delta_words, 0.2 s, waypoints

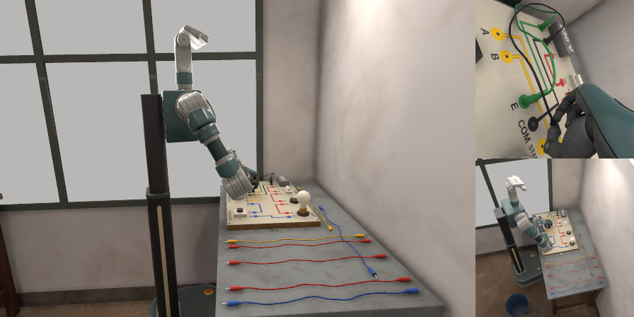R 66 470 1332, 20 95 -25, 85 -4 52, 1, tips 18 34 107, 18 56 109, 6 44 65, -10 40 58, -21 41 53. Base. Camera 1323, 0 22 98, 100 2 0

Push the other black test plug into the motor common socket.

R up 21 away 2 tipaway 9 cw 5 tipright 1 close 1t502521487i505480485m500501498r500500500l500500499 B500500501
